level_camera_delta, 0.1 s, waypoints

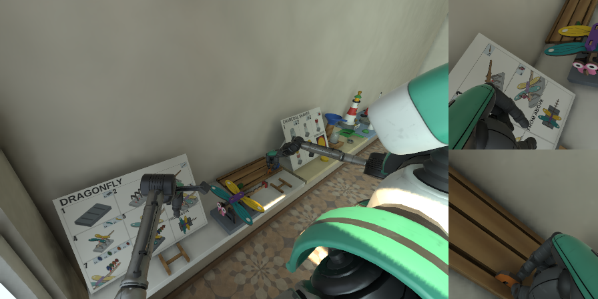R 285 654 912, 0 100 0, -63 0 77, 0, tips 15 37 124, 16 54 126, 6 44 73, -10 40 65, -22 39 59. L -124 506 457, 0 100 0, 5 0 -100, 6, tips 15 -32 124, 15 -62 126, 6 -44 74, -10 -40 66, -21 -39 60. Base. Camera 1498, 2 51 86, 100 -4 0

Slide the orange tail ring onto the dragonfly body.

R500471491500490500500t501512496i502490496m500500496r500500496l501501497 L500499500500502500499t500500500i500500500m500500500r500500500l500500500 B500500500
